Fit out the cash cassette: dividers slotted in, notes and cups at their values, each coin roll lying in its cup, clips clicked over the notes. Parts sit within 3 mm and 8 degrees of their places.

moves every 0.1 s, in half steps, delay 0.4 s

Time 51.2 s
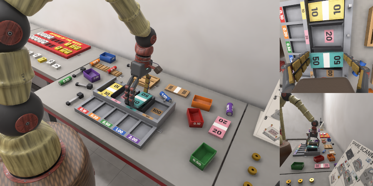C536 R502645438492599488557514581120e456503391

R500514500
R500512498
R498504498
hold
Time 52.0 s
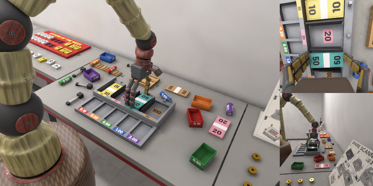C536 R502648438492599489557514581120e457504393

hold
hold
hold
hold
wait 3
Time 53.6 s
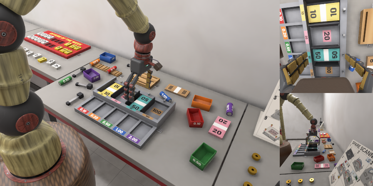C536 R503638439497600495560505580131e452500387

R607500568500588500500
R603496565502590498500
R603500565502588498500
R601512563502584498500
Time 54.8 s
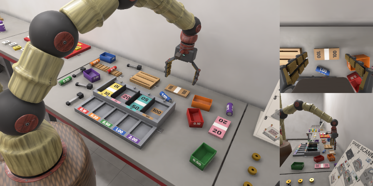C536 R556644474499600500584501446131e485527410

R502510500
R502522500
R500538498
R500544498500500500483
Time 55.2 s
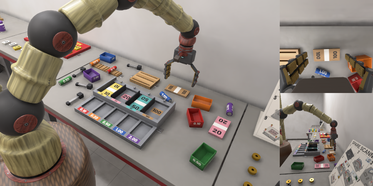C536 R555646474500600500584500446131e485528411

R500536498
R500522498
hold
R498498496
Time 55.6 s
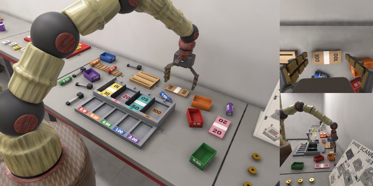C536 R556652474500600500584500446131e486531412

hold
hold
hold
R500496498500500500493
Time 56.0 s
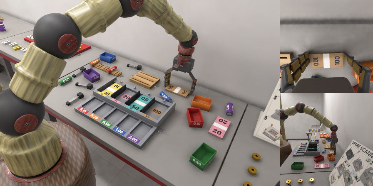C536 R556657474500600500584500446120e488534413

R500498498500500500504
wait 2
R498482496
R498462496
R500430498
R495410492500496500500
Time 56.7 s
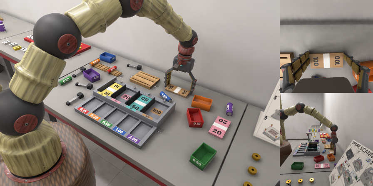C536 R556657474500600500584500446120e488534413

R478410470502476502500
R456430441502450506500
R437462414501428508500
R427486403499414508500
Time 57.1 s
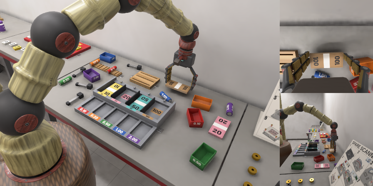C536 R556648474500600500585500447119e486530412

R420502398499408510500
R420502396497406510500
R422500395495406508500
R422502397493408509500
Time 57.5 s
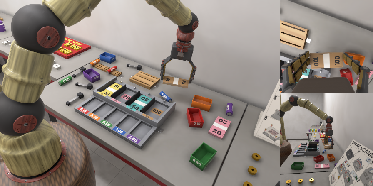C536 R546636461497600501599503485119e478517402

R429516407493418509500
R442534422492432507500
R466542450494458504500
R486536479
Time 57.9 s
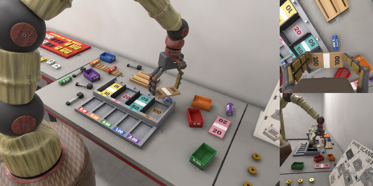C536 R529636439492600496585509551119e468507391

R498522494498496500500
hold
hold
hold
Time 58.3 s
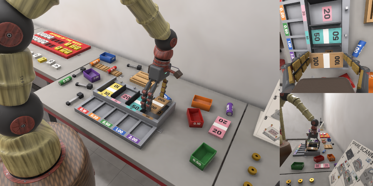C536 R519643426491599489557514581119e463504386

hold
hold
R500504500502500500500
R498508502
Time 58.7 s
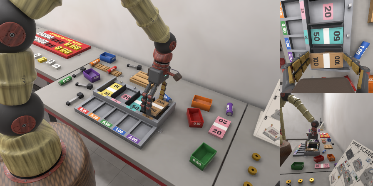C536 R519645426492599488556515581119e464505387

R498512500
R500510498
hold
hold
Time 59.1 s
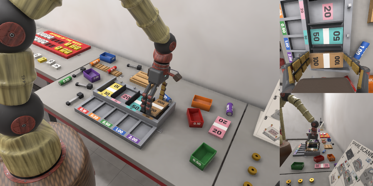C536 R519646426492599489557514581119e464505387

hold
R498498498
hold
hold
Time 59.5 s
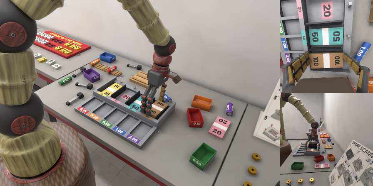C536 R519648426492599489557514581119e465506388

R500498496500500500511
hold
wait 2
R498496498
hold
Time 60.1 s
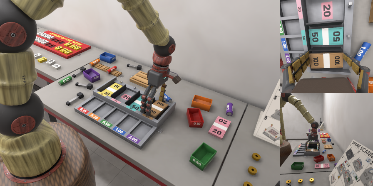C536 R519648427492599489557513581120e465506388

hold
hold
R500482498502500498500
R502462498506500496500
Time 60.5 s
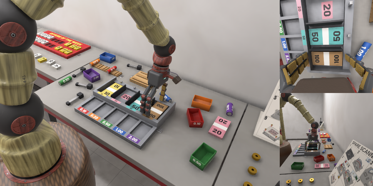C536 R519649426492599489557514581131e465506388

R504432498512500493500
R514416493515500491500
R549428484513500491500
R586458474508500495500
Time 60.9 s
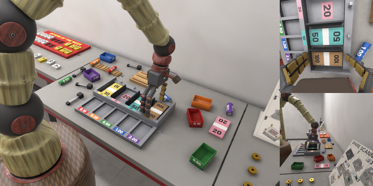C536 R519648427493599489557513581131e464505388

R612486470
R620498467500502500500
R616500465
R612498464
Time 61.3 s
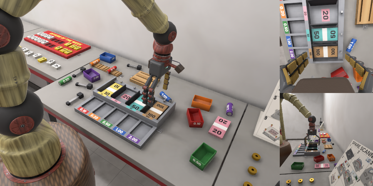C536 R524633425499600499557502582131e457499379

R612498464
R614500463500502496500
R614504465
R608516468
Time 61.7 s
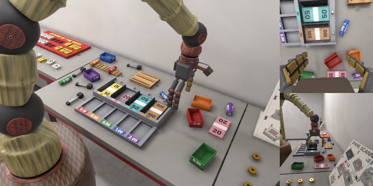C536 R548632419498600500558501582131e471504379

R584540476
R557560482500502498500
R527556492
R510538497
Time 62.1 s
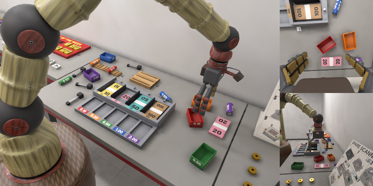C536 R570632413499600500558501581131e486513379

R498518500
hold
hold
hold
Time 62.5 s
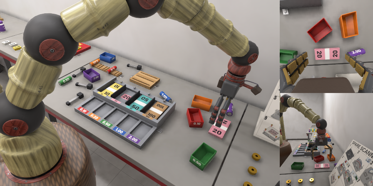C536 R587643408498600500559501581131e498524379

hold
hold
hold
R496496500
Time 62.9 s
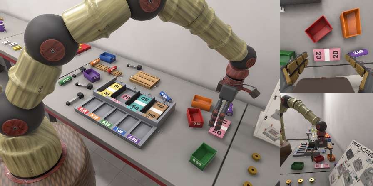C536 R587646408500600500559500581131e499525379

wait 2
R498496500
hold
R498502500
R498514502
R498528502
R498542502
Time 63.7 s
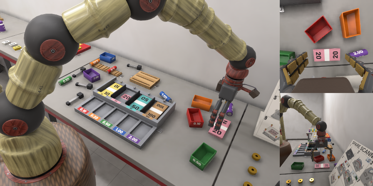C536 R587646408500600500559500581131e499525379

R498542500500500500483
R498530500
R498514500
hold
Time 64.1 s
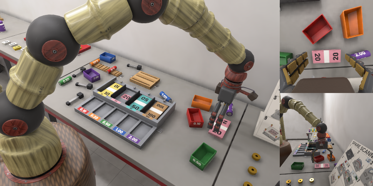C536 R587650409500600500559501581131e500526380

hold
hold
hold
R498496498500500500493
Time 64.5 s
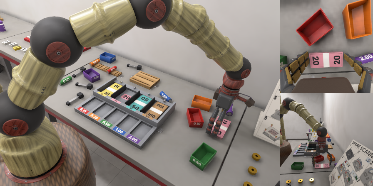C536 R587657409499600500559501581122e502530381

R498496498500500500504
hold
R498496500
hold
R498488500
R498474500
R498450498
R496424498
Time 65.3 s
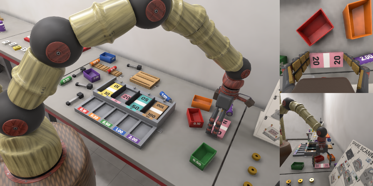C536 R586657409499600500559501581119e502530381

R482410505
R455416517
R424442530498500502500
R399472542496498502500
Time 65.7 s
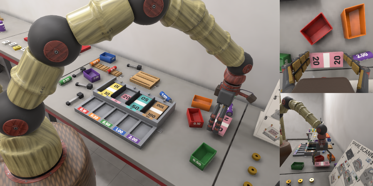C536 R587650409500600500559501581120e501528380

R385492547494498504500
R381500549
R385498547496500504500
R383500545496500506500
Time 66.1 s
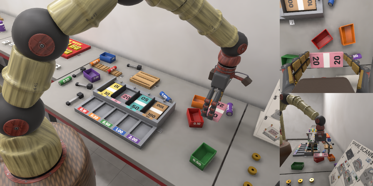C536 R575635413500600499559501581120e490517380

R383498545
R383500545496498504500
R383498545496498504500
R385498547496500506500
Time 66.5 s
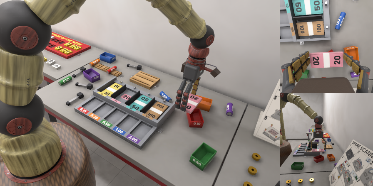C536 R551635423498600495558505581120e476509383

R385498547498500506500
R385498545498498504500
R383498545498498504500
R383498545496500506500
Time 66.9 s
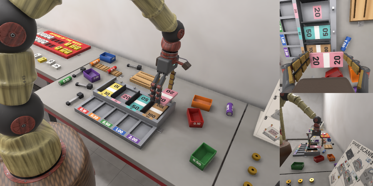C536 R526636434496600493558508581120e464503386

R393510542496500506500
R408528537
R436540525500500504500
R469538510
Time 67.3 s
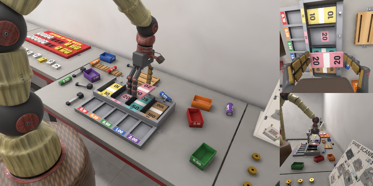C536 R501636444494599490557511581120e453500389

R492528503
hold
hold
hold
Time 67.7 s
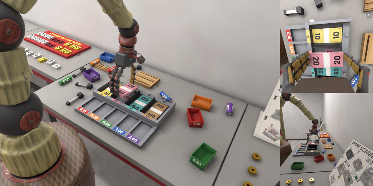C536 R484642451492599488557514581120e447501394

hold
hold
hold
R502496496
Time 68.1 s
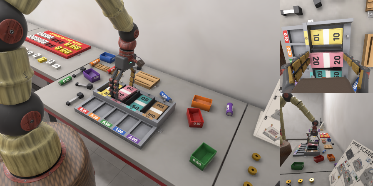C536 R484645451491599489557514581120e448503396

R502496496
hold
hold
R500504498
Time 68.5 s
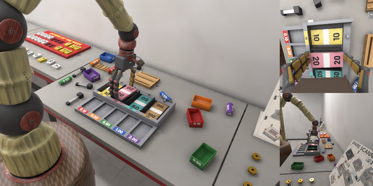C536 R484645451492599489557514581120e448503396

R500510498500498498500
R500512496
R500510496
hold
hold
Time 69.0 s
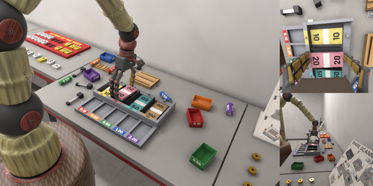C536 R484646451492599489557514581120e449503396

R500498498
hold
R500498498500500500511
hold
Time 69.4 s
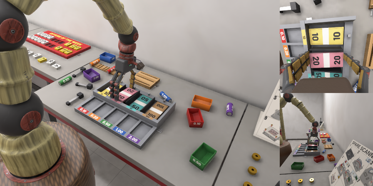C536 R485648450493599489556513582120e449504397

hold
hold
hold
hold
hold
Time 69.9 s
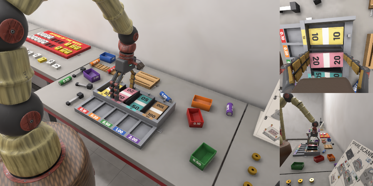C536 R485648450493599489556513582120e449504397

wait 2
R500480498504500498500
R498458500508502495460
R494428502514502493460
R483412509515502491460
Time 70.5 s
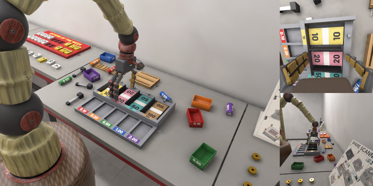C536 R485649450493599488556514582131e449504397

R453430536511504491500
R420464560506506496460
R405490577502508500460
R402498582500510502460
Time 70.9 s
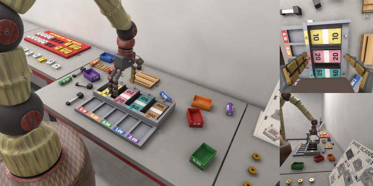C536 R484641451495600494557508582131e445500391

R399502578500510502460
R397500576500510502460
R397500574500510502460
R399502576502510502460
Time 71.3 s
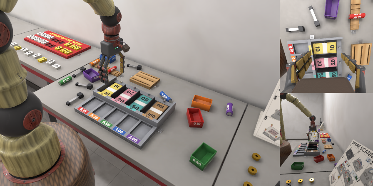C536 R470631462501600500561500579105e436496388

R409518569502508502460
R424532558502508502460
R453540536
R481536513
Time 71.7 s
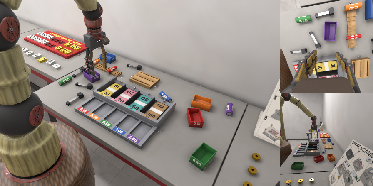C536 R449632479501600499567500574068e430499398

R496522498
hold
R500498498500500502500
hold
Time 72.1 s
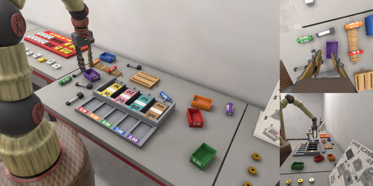C536 R434636491501600499571500571036e425504408

hold
R500508498500502500500
R500520498500504500500
R502534498500504500500
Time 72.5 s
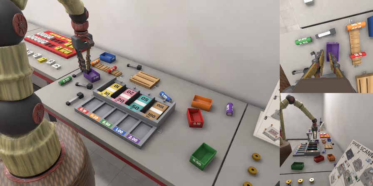C536 R433640492500600500571500571019e426505410

R502540498502504500482
R500534498
R498520498
R498506498
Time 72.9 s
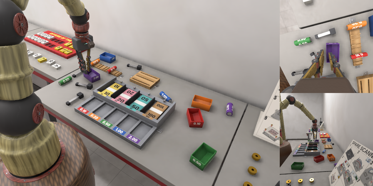C536 R433643492499600499572501570019e426506412

R500498496
hold
hold
hold
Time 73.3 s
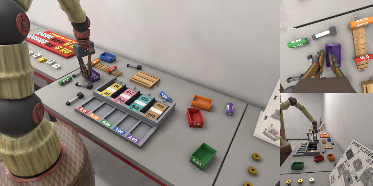C536 R434650493499600500573500568016e426510415

hold
hold
hold
hold
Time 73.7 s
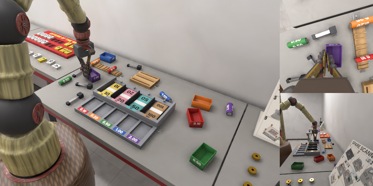C536 R434651492499600500573500568002e426510415

R498494496
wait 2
R500498498
R500494498
R500480498
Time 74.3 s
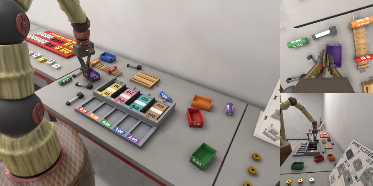C536 R433650492499600500573500568002e426509415

R500460496
R500430496
R503408492500502500500
R520408468500512500500
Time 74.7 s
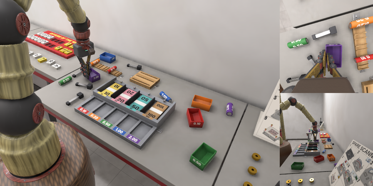C536 R433650492499600500573500568002e426509415

R541430437500526500500
R562460411502536498500
R573484396504542498500
R576498392504546498500
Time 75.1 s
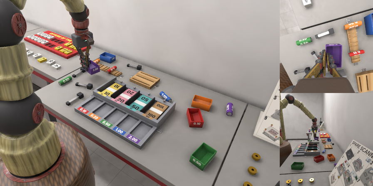C536 R434635491500600501574500567002e426504408

R576500392502546496500
R576500390500546496500
R576498390500546496500
R576498390502546496500
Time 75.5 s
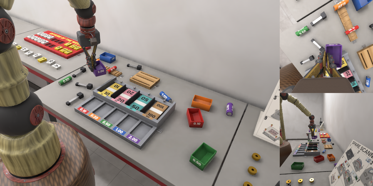C536 R448628472500600504589498545002e428496391

R578498388502546494500
R578500388500546494500
R578500390498546494500
R578500390500546494500
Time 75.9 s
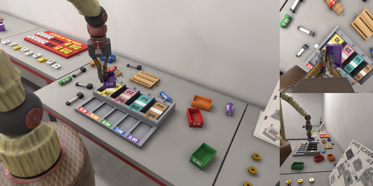C536 R464629450503600505599497512002e429492375

R578498390500546494500
R576498388498546494500
R572506394497544492500
R558532417498534494500
